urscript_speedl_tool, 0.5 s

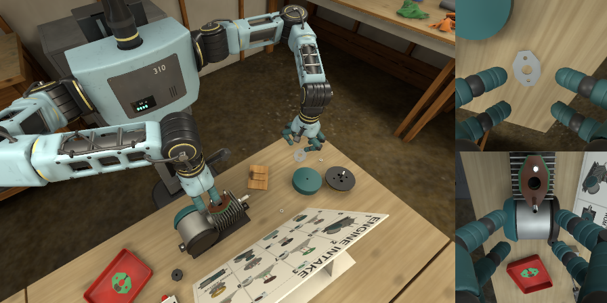R -98 507 251, 1 100 0, 55 -1 -84, 44, tips 19 -30 131, 19 30 131, -19 30 131, -19 -30 131. L 211 637 501, -1 100 0, -84 0 55, 38, tips 19 27 112, 19 -27 112, -19 -27 111, -19 27 112. Base. Camera 723, -5 79 61, 100 7 0

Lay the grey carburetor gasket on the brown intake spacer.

speedl(in_tool([-0.228, -0.029, 0.003, 0.00, 0.00, 0.00]), a=5) # right
rq_move(155) # right
set_thumb([0.000, 0.000, 0.000]) # right
set_index([0.000, 0.000, 0.000]) # right
set_middle([0.000, 0.000, 0.000]) # right
set_ring([0.000, 0.000, 0.000]) # right
speedl(in_tool([-0.029, -0.012, 0.042, -0.01, 0.00, -0.14]), a=5) # left
rq_move(168) # left
set_thumb([0.000, 0.000, 0.000]) # left
set_index([0.000, 0.000, 0.000]) # left
set_middle([0.000, 0.000, 0.000]) # left
set_ring([0.000, 0.000, 0.000]) # left
set_base([0.000, 0.000, 0.000])
